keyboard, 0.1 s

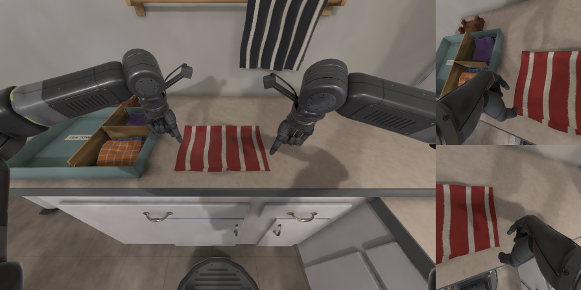R 182 321 321, -29 95 -14, 59 29 75, 31, tips 15 15 124, 15 79 125, 7 43 75, -10 40 66, -22 39 59. L -142 316 368, 30 94 -15, 59 -30 -75, 31, tips 15 -16 125, 15 -78 126, 7 -44 75, -10 -40 66, -22 -39 59. Base. Head 0 42. Camera 427, 0 70 72, 100 0 0

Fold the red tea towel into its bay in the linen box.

R> a1 w1 i1 q3 l1 z3 thumb 0 -2 0 index 0 1 0 L> d1 f1 w7 i1 e3 j1 z3 thumb 0 1 0 index 0 -2 0
